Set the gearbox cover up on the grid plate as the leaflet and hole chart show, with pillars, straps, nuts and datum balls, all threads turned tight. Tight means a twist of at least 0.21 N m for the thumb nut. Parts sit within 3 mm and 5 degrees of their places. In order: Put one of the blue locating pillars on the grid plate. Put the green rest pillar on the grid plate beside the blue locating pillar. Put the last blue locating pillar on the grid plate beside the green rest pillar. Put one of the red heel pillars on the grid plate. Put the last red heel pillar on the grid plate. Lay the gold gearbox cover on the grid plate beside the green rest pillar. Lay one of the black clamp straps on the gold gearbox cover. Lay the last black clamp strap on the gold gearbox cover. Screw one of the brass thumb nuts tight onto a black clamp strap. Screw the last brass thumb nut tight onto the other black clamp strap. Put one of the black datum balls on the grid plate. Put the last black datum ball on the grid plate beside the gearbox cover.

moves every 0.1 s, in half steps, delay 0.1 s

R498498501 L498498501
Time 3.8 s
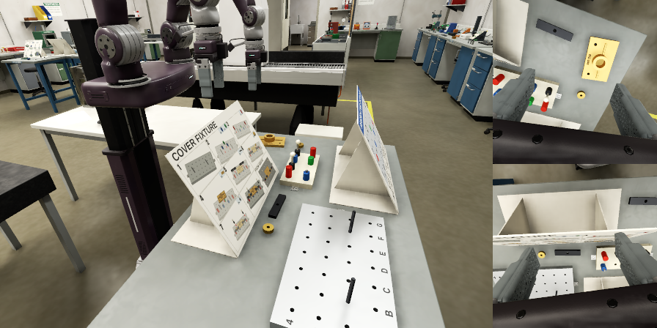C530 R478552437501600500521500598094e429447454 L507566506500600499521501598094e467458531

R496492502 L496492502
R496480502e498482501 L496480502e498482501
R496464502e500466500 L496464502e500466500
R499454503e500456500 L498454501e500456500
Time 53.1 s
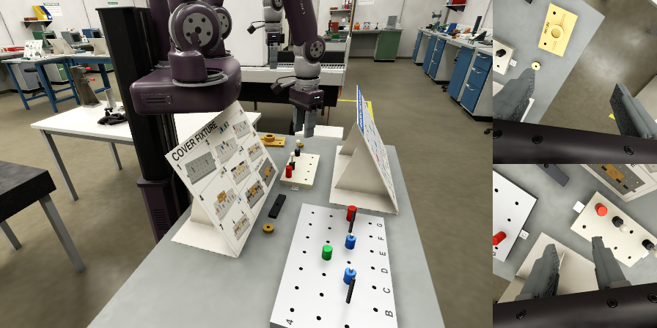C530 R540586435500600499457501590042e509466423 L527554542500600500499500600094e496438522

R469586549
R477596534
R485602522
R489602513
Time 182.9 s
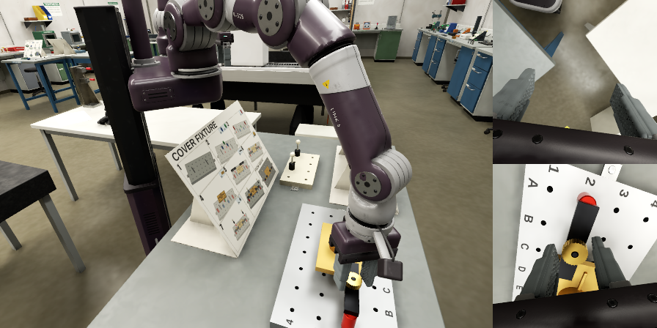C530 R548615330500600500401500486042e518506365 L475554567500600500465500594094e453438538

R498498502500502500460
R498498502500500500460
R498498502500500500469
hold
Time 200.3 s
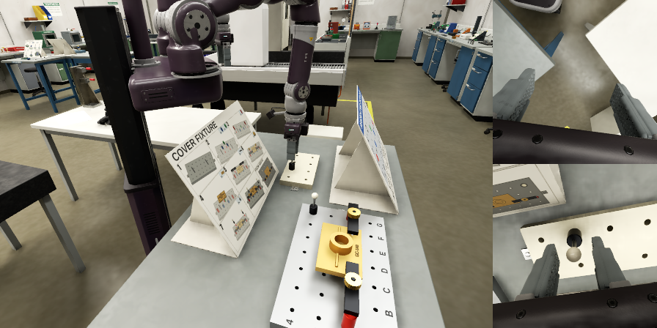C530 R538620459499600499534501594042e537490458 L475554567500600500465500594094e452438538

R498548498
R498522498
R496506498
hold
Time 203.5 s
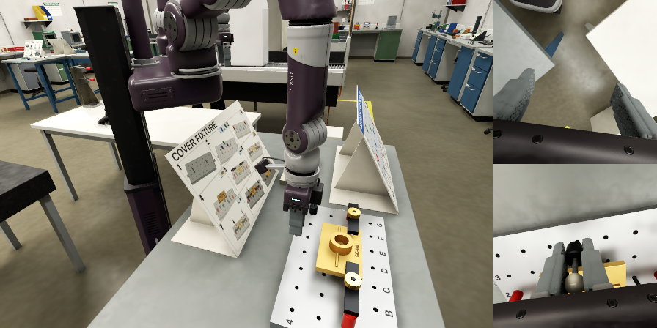C530 R526613360500600500534500594021e519487371 L475554567500600500465500594094e453438538

R486516394
R488526410
R490534443
R495532473
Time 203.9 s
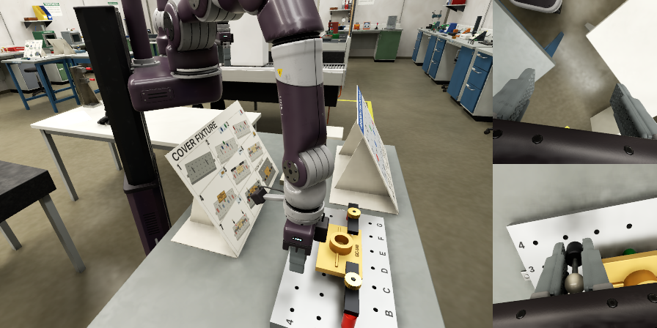C530 R524618340500600501534499594021e510494361 L475554566500600500465500594094e453438538

R497516492
hold
hold
hold
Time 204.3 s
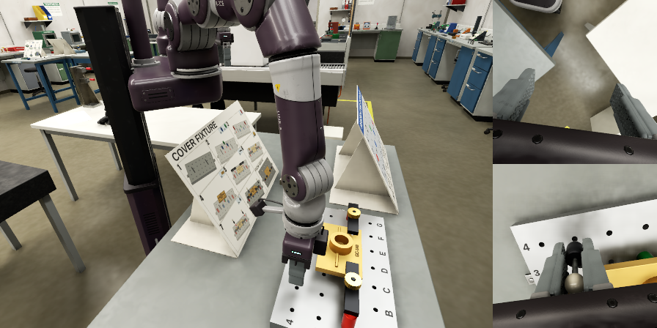C530 R524621338500600500534500594021e509499359 L475554567500600500465500594094e453438538

hold
hold
R500498502
hold
hold
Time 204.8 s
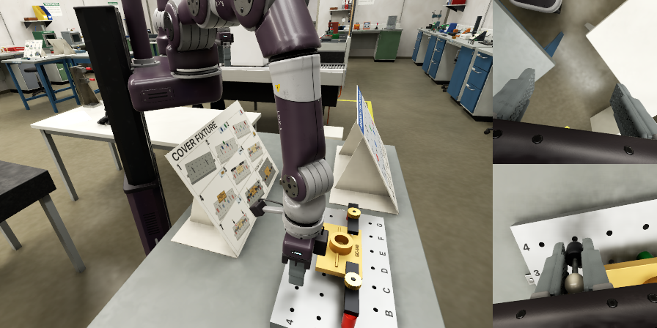C530 R524621338500600500534500594021e509499359 L475554566500600500465500594094e453438538

hold
R498502502
R496506502
R496508500
R498508500
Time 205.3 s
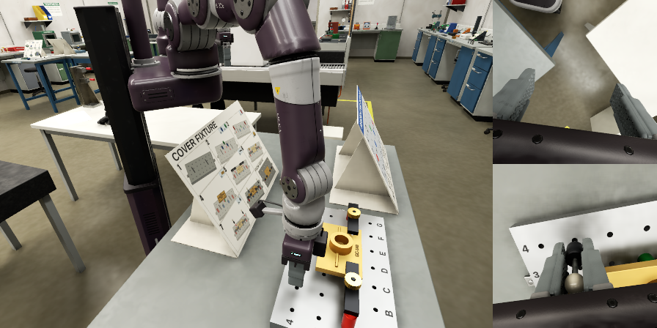C530 R523623338500600500533500594021e509500359 L475554566500600500465500594094e453438538

R500508502
R500508502
R498508502
R498508502
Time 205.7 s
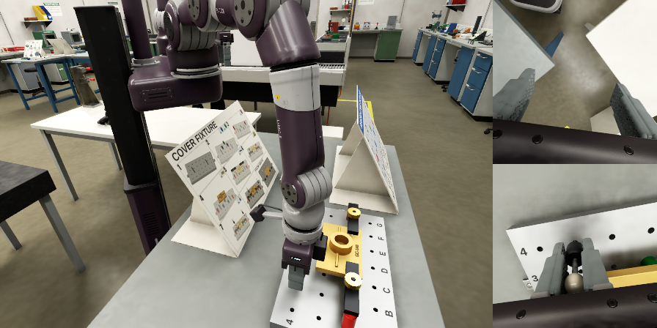C530 R524625338500600500533500594021e509502359 L475554566500600500465500594094e453438538

R498508502
R500510502
R500508502
R498508502
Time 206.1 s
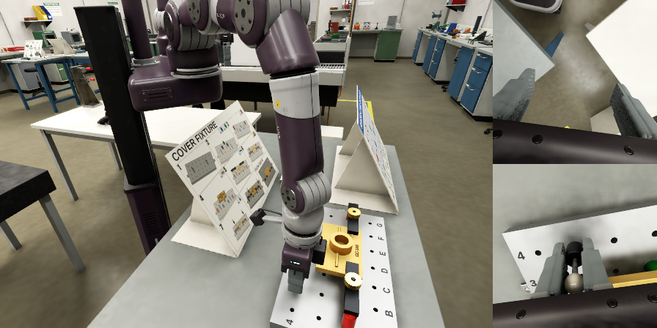C530 R524628338500600500534500594021e509505359 L475554566500600500465500594094e453438538

R498506502
hold
hold
R498498502
hold
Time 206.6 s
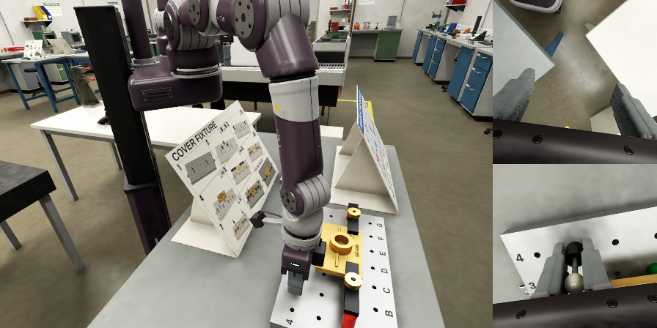C530 R523628338500600500534500594021e510506359 L475554567500600500465500594094e453438538

hold
hold
R500498502500500500521
hold
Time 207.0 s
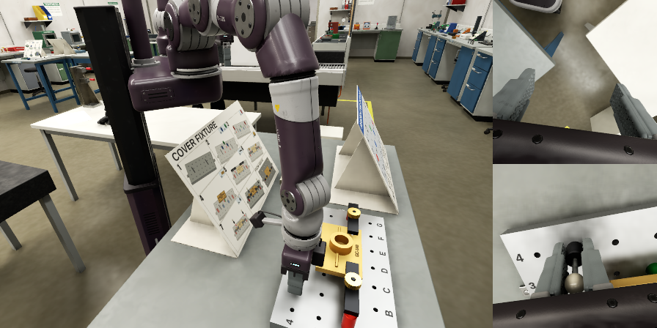C530 R523628338500600500533500594021e509506359 L475554567500600500465500594094e453438538

hold
hold
R498488502
R498466502
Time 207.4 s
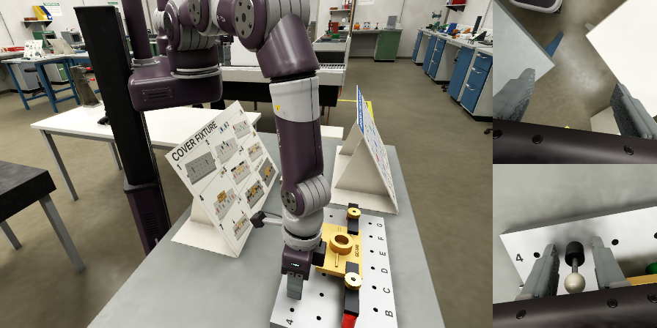C530 R524628338500600500533500594042e510506359 L475554566500600500465500594094e453438538

R498440502
R498416502
R495402506
R493398511
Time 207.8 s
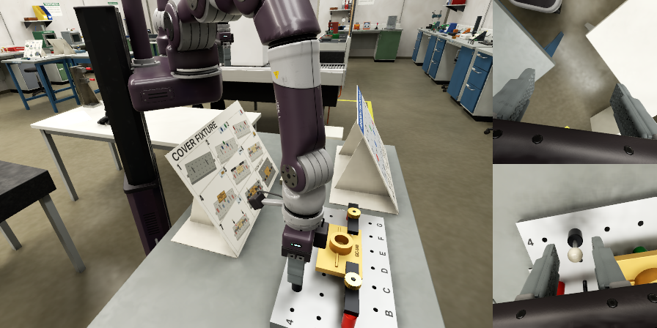C530 R523615338500600499533501594042e509495360 L475554567500600500465500594094e453438538

R486400521
R476412540
R465430559
R456452574502500500500
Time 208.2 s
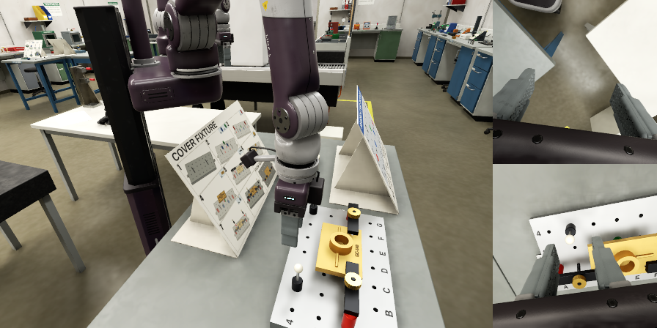C530 R520595344500600499533501594042e505475366 L475554566500600500465500594094e453438538

R453470575
R461480564
R473486545
hold
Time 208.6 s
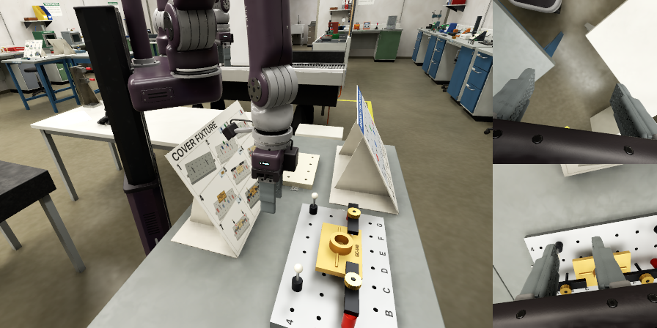C530 R511589358501600499533500594042e502464372 L475554567500600500465500594094e453438538

R495498506
hold
hold
hold
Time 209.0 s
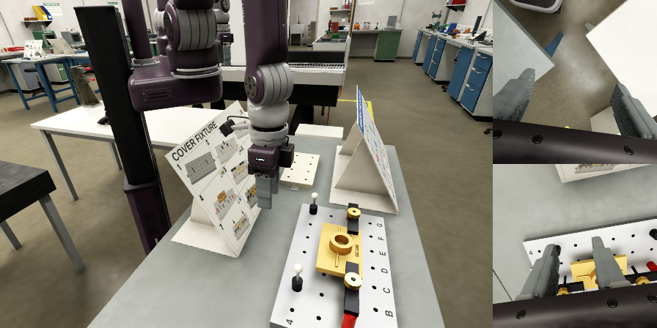C530 R510589359500600500534500594042e501463372 L475554567500600500465500594094e453438538

hold
hold
hold
hold
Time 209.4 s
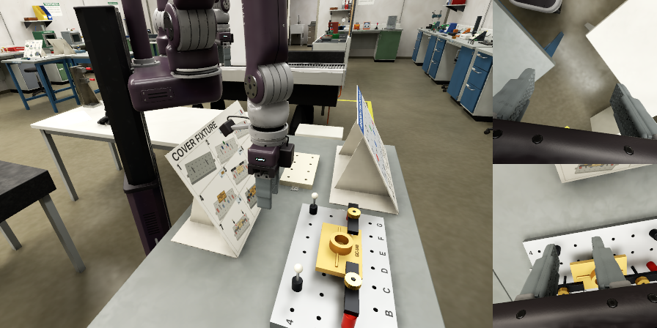C530 R510589359500600500534500594042e501463372 L475554567500600500465500594094e453438538

hold
hold
hold
hold
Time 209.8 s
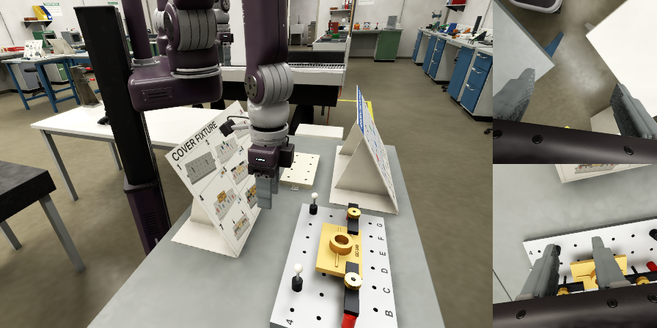C530 R510589359500600500533500594042e501463372 L475554567500600500465500594094e453438538

done
